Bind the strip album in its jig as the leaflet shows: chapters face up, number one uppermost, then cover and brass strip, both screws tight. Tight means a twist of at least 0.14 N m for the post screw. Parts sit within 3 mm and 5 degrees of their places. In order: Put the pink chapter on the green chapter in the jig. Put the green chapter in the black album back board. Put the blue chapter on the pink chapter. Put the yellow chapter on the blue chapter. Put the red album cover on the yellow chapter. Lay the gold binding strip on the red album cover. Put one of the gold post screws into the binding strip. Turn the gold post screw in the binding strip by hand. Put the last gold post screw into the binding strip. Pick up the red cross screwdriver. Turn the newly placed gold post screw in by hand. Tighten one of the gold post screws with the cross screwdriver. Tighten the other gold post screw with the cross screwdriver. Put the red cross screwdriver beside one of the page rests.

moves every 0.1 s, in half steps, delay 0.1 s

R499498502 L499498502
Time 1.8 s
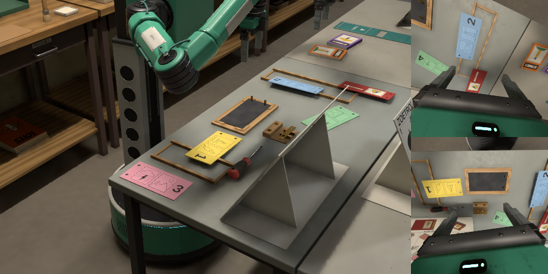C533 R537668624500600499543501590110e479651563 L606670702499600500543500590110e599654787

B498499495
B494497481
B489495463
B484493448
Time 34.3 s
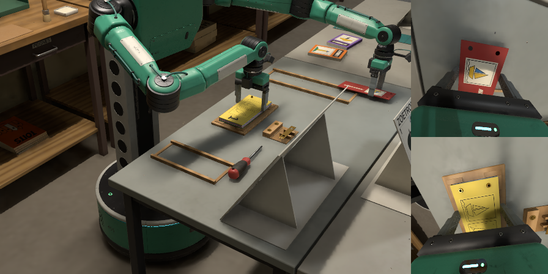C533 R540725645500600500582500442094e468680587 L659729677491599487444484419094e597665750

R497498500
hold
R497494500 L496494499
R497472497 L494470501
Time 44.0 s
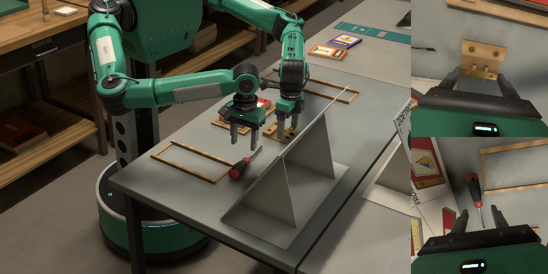C533 R528714562500600501415499553054e436673571 L565727603500600500557500582088e575671697

hold
L499474504
L498450509500504500500
L491446521500516500500
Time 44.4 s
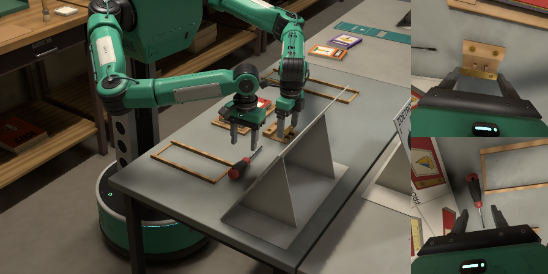C533 R528714562500600501415499553054e436673571 L565723604500600500557500582087e575670697

L483460537500534500500e523482529
L476480558500552500500e532490544
L470492573500566500500
L463500581502572501500
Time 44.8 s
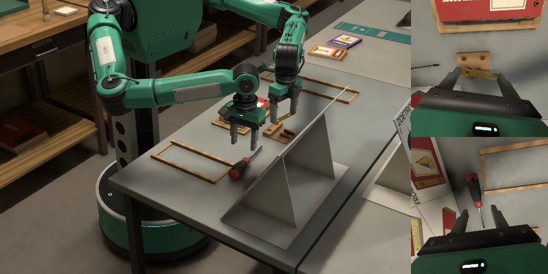C533 R528714562500600501415499553054e436673571 L561717615501600499582500557087e583666706

L462500582502574501500
L462500582502574501500
L463500581503574500500
L462502580503574500500e521498548
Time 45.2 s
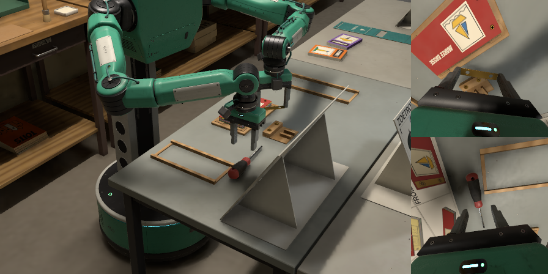C533 R528714562500600501415499553054e436673571 L554717629500600499599500513087e587667715

L462502580502574501500e521494550
L462500582502576501500
L466502578503572500500
L474512558503552500500
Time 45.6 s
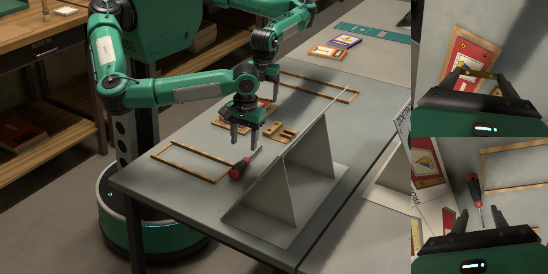C533 R528714562500600501415499553054e436673571 L546717646500600499591500460087e592666726

L484520533502530501500
L492516514
L498504506500504500500
hold
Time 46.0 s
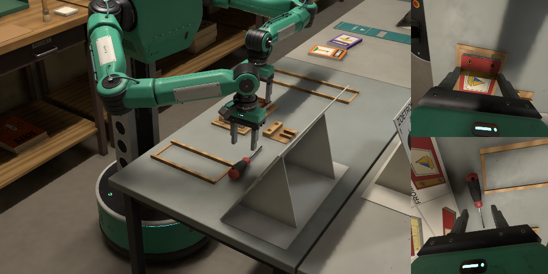C533 R528714562500600501415499553054e436673571 L543720652500600500582500443087e593668731

L499498502
hold
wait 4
L505500509
L512502517
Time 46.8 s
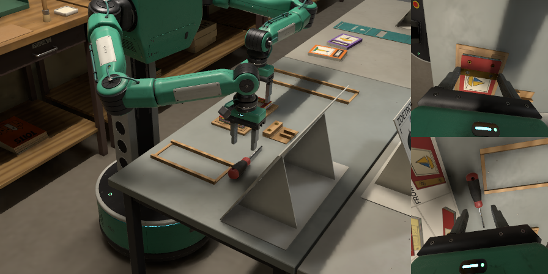C533 R528714562500600501415499553054e436673571 L543720652500600500582500442087e593668731

L514502521
L512502520500498500500
L509502515
L504504508
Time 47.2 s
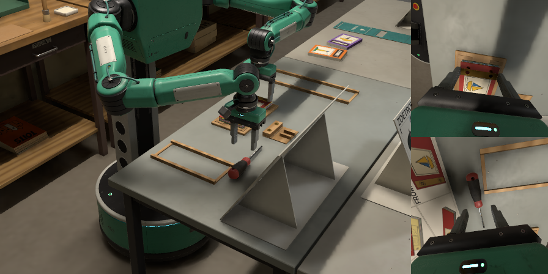C533 R528714562500600501415499553054e436673571 L546721656500600500582500443087e594668736

L500506503
L499506502
L499504502
L499504502
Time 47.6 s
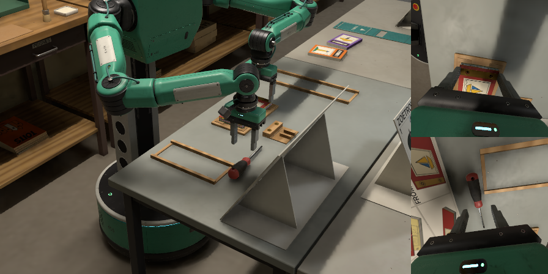C533 R528714562500600501415499553054e436673571 L547722656500600500582500443087e594669737

hold
hold
L499500502498500499514
L499500502498500499512
